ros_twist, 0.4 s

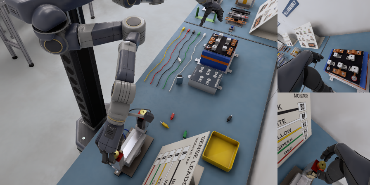R 487 -369 174, -1 0 -100, 18 -98 0, 32, tips 15 24 124, 23 71 125, 6 71 126, -10 40 66, -22 40 59. L 441 511 231, 8 1 -100, -59 -81 -6, 96, tips 15 12 123, 21 -106 124, 4 -106 125, -13 -107 122, -28 -104 102. Base. Camera 754 -587 902, -38 52 -76, 81 59 -1

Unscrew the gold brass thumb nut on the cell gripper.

right_twist: {linear: {x: 0.000, y: -0.001, z: -0.002}, angular: {x: 0.00, y: -0.02, z: -1.82}}
right_gripper: {position: 0.032}
right_thumb: {thumb_x: 0.000, thumb_y: 0.000, thumb_z: 0.000}
right_index: {index_x: 0.000, index_y: 0.000, index_z: 0.000}
right_middle: {middle_x: 0.000, middle_y: 0.000, middle_z: 0.000}
right_ring: {ring_x: 0.000, ring_y: 0.000, ring_z: 0.000}
right_little: {little_x: 0.000, little_y: 0.000, little_z: 0.000}
left_twist: {linear: {x: 0.000, y: 0.000, z: 0.000}, angular: {x: 0.00, y: 0.00, z: 0.00}}
left_gripper: {position: 0.096}
left_thumb: {thumb_x: 0.000, thumb_y: 0.000, thumb_z: 0.000}
left_index: {index_x: 0.000, index_y: 0.000, index_z: 0.000}
left_middle: {middle_x: 0.000, middle_y: 0.000, middle_z: 0.000}
left_ring: {ring_x: 0.000, ring_y: 0.000, ring_z: 0.000}
left_little: {little_x: 0.000, little_y: 0.000, little_z: 0.000}
cmd_vel: {linear: {x: 0.000, y: 0.000}, angular: {z: 0.000}}
